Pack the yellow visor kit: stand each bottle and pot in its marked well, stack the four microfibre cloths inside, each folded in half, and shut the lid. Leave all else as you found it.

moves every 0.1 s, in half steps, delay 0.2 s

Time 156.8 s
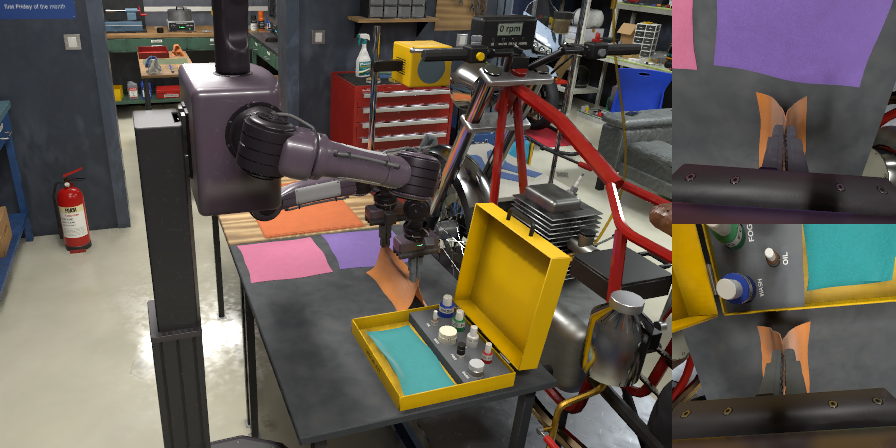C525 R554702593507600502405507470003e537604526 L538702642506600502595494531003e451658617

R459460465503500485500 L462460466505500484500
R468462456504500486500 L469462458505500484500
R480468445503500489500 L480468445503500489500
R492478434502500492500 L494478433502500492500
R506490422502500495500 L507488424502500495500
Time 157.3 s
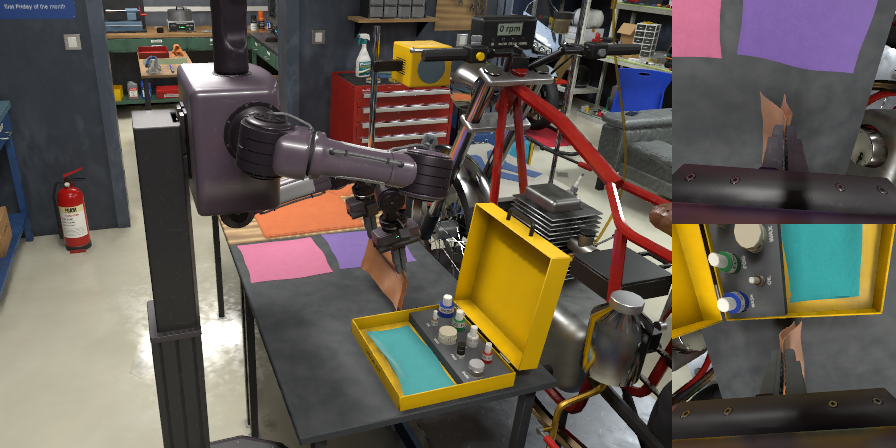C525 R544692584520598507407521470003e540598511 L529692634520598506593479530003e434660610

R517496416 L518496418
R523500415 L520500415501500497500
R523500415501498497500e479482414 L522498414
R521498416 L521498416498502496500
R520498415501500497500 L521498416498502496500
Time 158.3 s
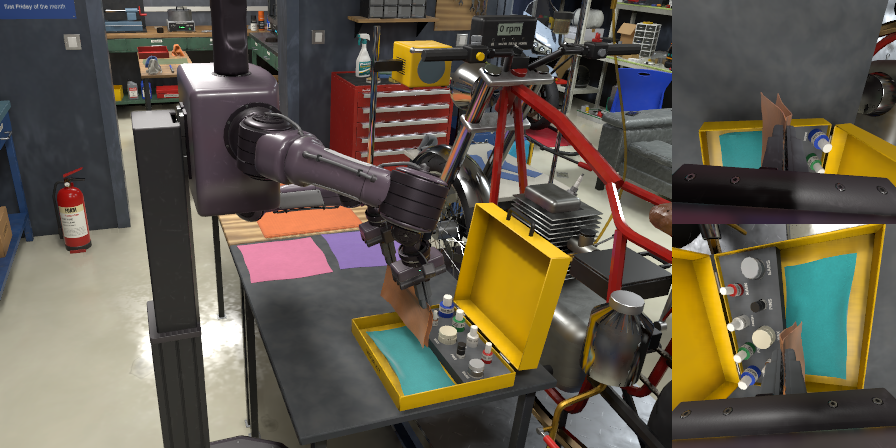C525 R554689538527596509409528471003e528592465 L539689587526596509591472529003e445659620

R514498441499500498500 L515498442500500496500
R514500450501500497500 L514498450
R515502456501502497500 L513500457
R519506467e486496487 L519506467
R523508479499500498500e499496498 L523510479
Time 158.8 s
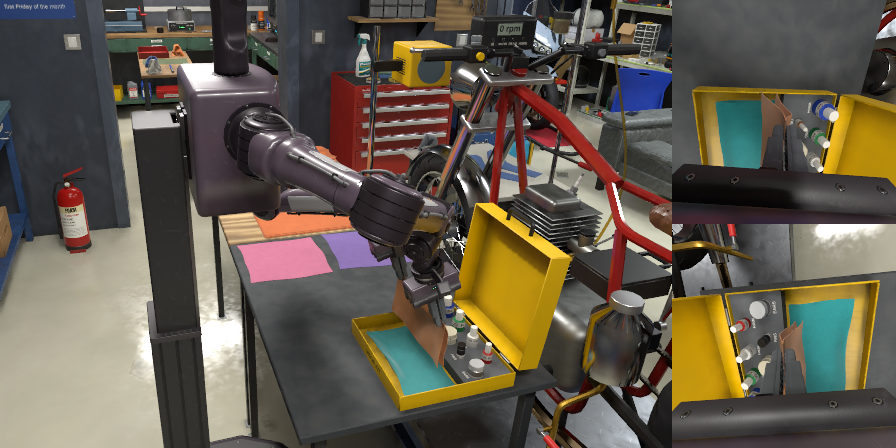C525 R560689521529595510409531471003e516590451 L544689571528595510591470529003e456656617

R525510491e508498502 L522510491
R518510500 L518510500
R513506502 L513508502
R508504502 L508504502
hold
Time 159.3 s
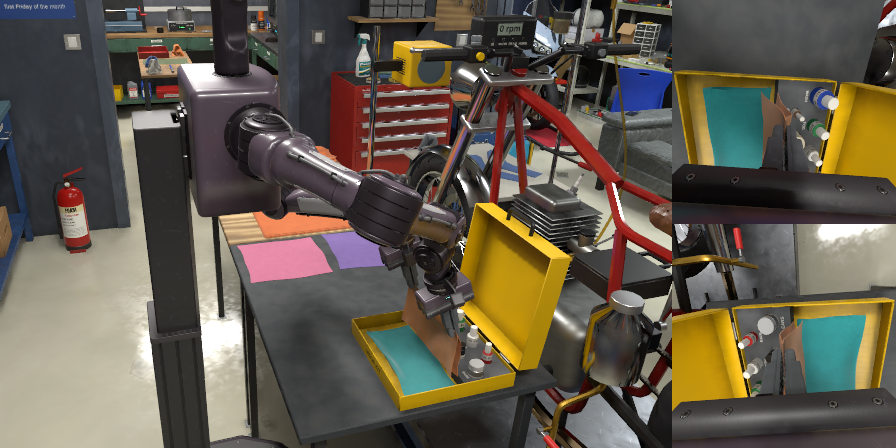C525 R566692517530595510410531471003e516590451 L550692566528596509591470529003e462654614

hold
R498498501 L498498501
hold
hold
hold
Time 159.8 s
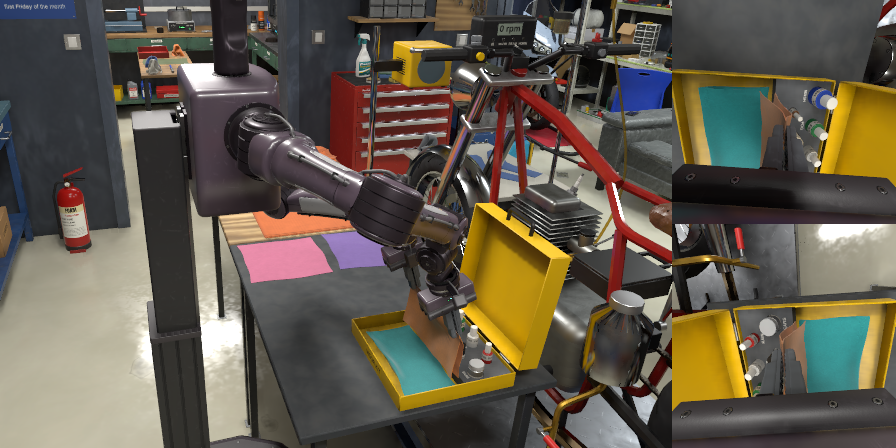C525 R567692517530595510410531471003e516590451 L551692566528595509591470529003e463654613

R499498503 L497498504
R498498505 L496500505
L496500505
hold
hold
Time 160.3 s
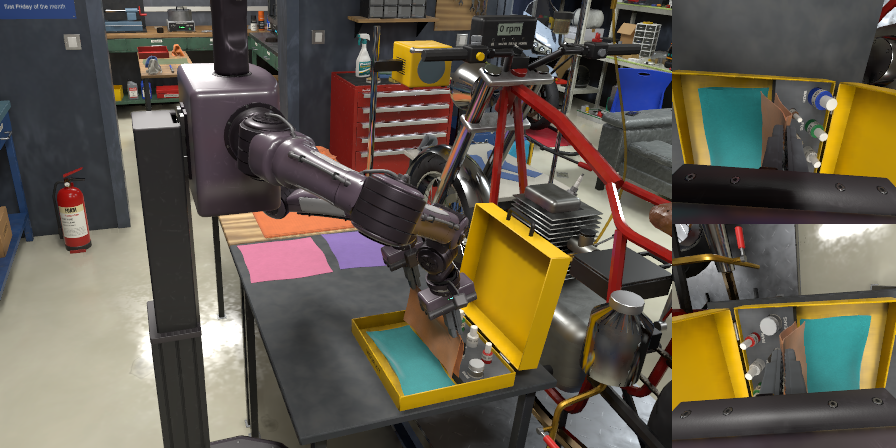C525 R567692518530595510410531471003e517590452 L551692567528595509591470529003e463654614

hold
hold
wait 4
R496502502 L498502501501500497500
R499506503501500497500 L498506501502500495500
R500510504503500496500 L501510502502502495500
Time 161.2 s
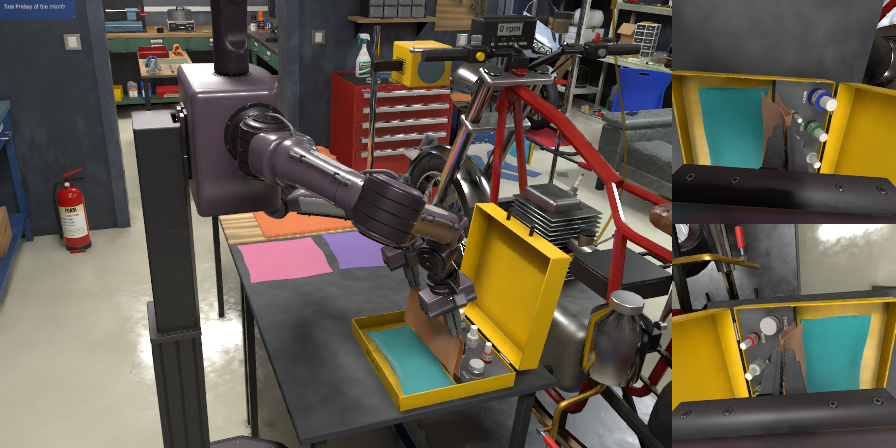C525 R567692518530595510410531471003e517590452 L551692567528595509591470529003e463654614

R502512504502500495500 L504512503501502493500
R506512503502500495500 L509512504501500493500
R512510505 L513512507502500495500
R515510508500500496500 L515510508
R515510508502500495500 L513510507501500497500
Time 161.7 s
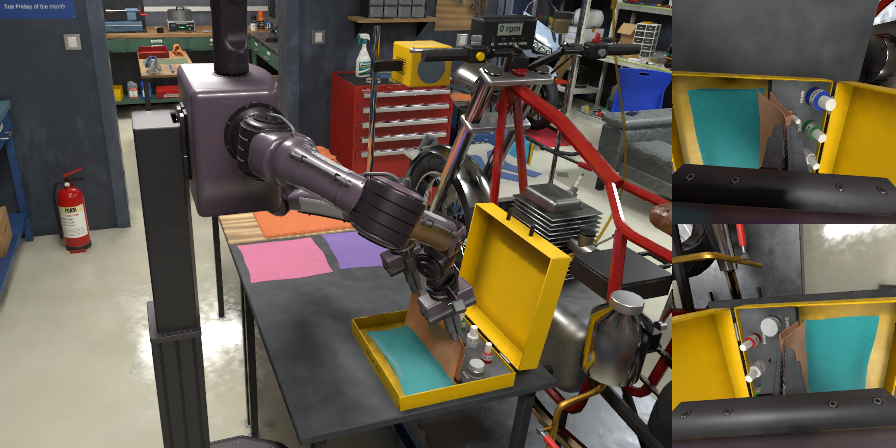C525 R568696518533594511411535472003e517592452 L553696567534594510589465528003e464653617

R504508503 L504508503
R492506498 L493508499
R482504496498500501500 L485504497
R478504496 L478502496
R478504496 L475504495498500501500
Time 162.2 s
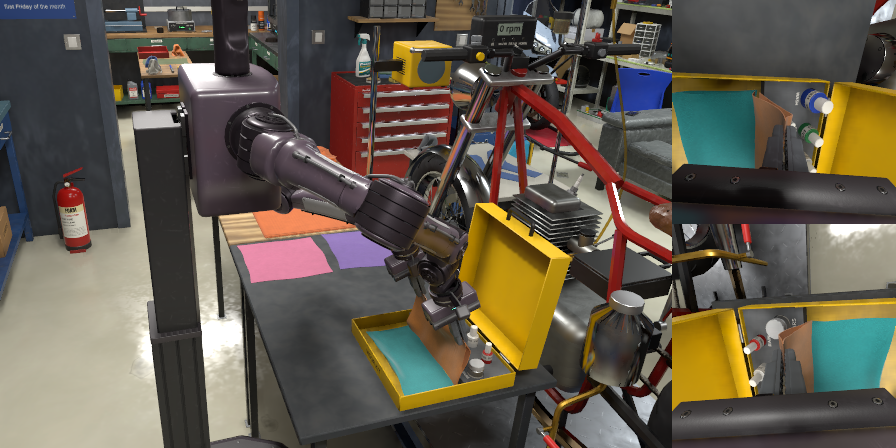C525 R571699519535593512411537472003e518593453 L555699568535593511589463528003e465652619

R477504494499500503500 L477506494499500503500
R477504494 L478506496
R478506496499500503500 L478506496499500503500
R478508496499500503500 L478508496
R478510496499500503500 L477510494499500503500
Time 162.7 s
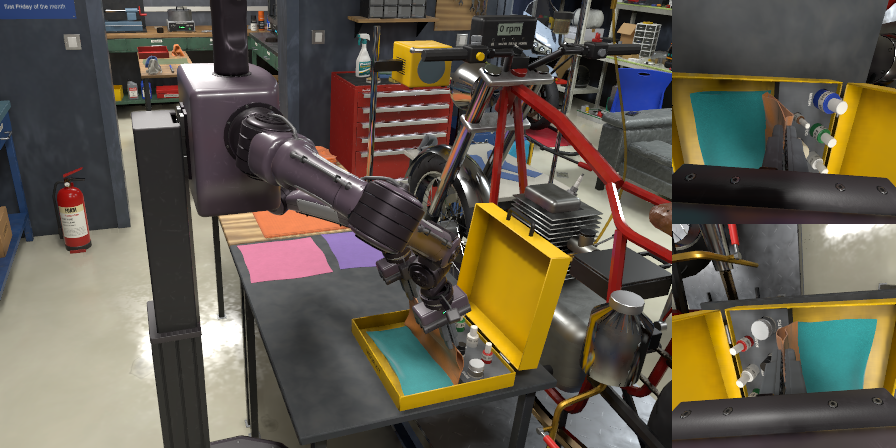C525 R566700517533594511411535472003e516593452 L550700566534593511589464528003e463654619

R477514494499500503500 L478514496498500505500
R478516496498500505500 L479516495498500505500
R480516497 L479516495
R485514497499500503500 L482514496499500503500
R486510496499500503500 L486512499
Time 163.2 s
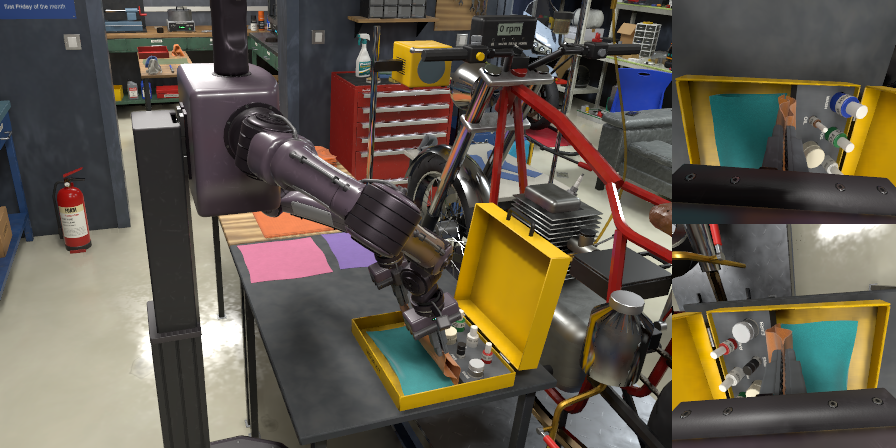C525 R560704516530595510410531471003e515594451 L544704565530595510590468529003e459655619

R487506498 L490508498499500503500
hold
hold
hold
hold
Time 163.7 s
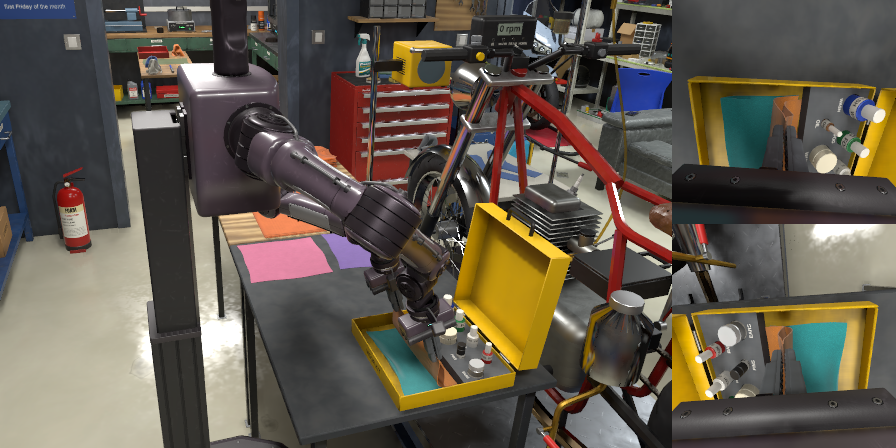C525 R557707515528596509409530471003e515595451 L541707564528596509591470529003e458656618

L496498502
hold
R496502500498500501500 L496502500
R491506500 L493506499
R486512499499500503500 L486512499498500501500
R482516496e506502506 L480516497497500504500
R479520495499500503500 L478520496
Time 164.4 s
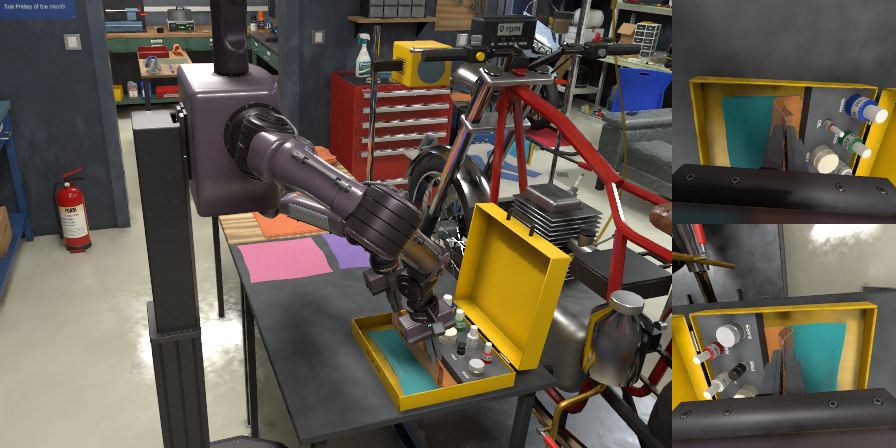C525 R557707515528596509409529471003e516596451 L541707564528596509591470529003e458656619

R478522496499500503500 L477524494499500503500
R475526495497500504500 L477526494499500503500
R477524494497498504500 L475526495498500505500
R476524493 L476526497
R477524494499500503500 L477524494497500504500
